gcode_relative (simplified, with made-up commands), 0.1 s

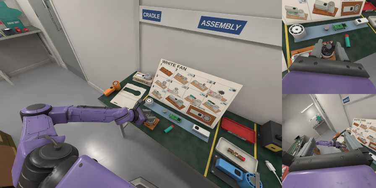R 291 -189 1429, 47 88 -7, 81 -47 -36, 94. L 473 138 988, 66 -51 -56, -61 -79 0, 43. Base. Camera 123 35 1544, 63 30 -72, 44 -90 0

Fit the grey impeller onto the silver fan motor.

T2 G91 G1 X0.5 Y0.1 Z0.0 A0.0 B0.0 C0.0 S39.3
